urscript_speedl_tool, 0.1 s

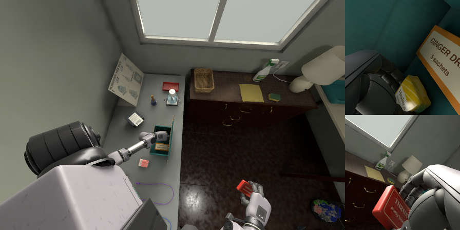R 362 653 -106, 27 90 34, 56 -44 70, 50, tips 16 14 124, 23 78 125, 5 78 125, -12 43 56, -28 40 51. L -72 988 234, 10 91 40, -99 6 12, 38, tips 15 -19 125, 23 -72 125, 5 -71 125, -11 -40 65, -27 -38 59. Base. Camera 1011, 0 91 40, 100 0 0

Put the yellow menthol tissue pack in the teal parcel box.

speedl(in_tool([0.000, 0.000, 0.000, 0.00, 0.00, 0.00]), a=5) # right
rq_move(163) # right
set_thumb([0.000, 0.000, 0.000]) # right
set_index([0.000, 0.000, 0.000]) # right
set_middle([0.000, 0.000, 0.000]) # right
set_ring([0.000, 0.000, 0.000]) # right
set_little([0.000, 0.000, 0.000]) # right
speedl(in_tool([0.000, 0.000, 0.000, 0.00, 0.00, 0.00]), a=5) # left
rq_move(103) # left
set_thumb([0.000, 0.055, 0.000]) # left
set_index([0.005, -0.056, 0.000]) # left
set_middle([0.000, -0.065, 0.001]) # left
set_ring([0.000, 0.000, 0.000]) # left
set_little([0.001, 0.000, 0.009]) # left
set_base([0.000, 0.000, 0.00])
